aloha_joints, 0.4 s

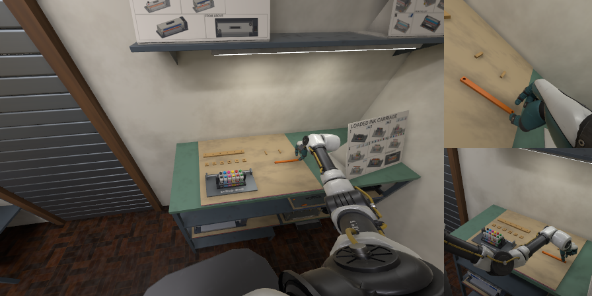R joints 25 47 60 46 -56 -14, 492 -629 44, -2 -7 -100, 99 -17 0, 11, tips 15 28 124, 15 65 126, 6 44 75, -10 40 66, -21 39 60. Torso joints 398. Base. Camera 76 -32 665, 69 -22 -69, -31 -95 0
[0.440, 0.812, 1.048, 0.796, -0.974, -0.249, 0.11, 0.015, 0.028, 0.124, 0.015, 0.065, 0.126, 0.006, 0.044, 0.075, -0.010, 0.040, 0.066, -0.021, 0.039, 0.060, 0.398, 0.000, 0.000, 0.000]

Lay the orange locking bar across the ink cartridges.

[0.456, 0.785, 0.986, 0.791, -0.934, -0.290, 0.11, 0.015, 0.029, 0.125, 0.015, 0.065, 0.126, 0.006, 0.044, 0.075, -0.010, 0.040, 0.066, -0.022, 0.039, 0.060, 0.398, 0.000, 0.000, 0.000]
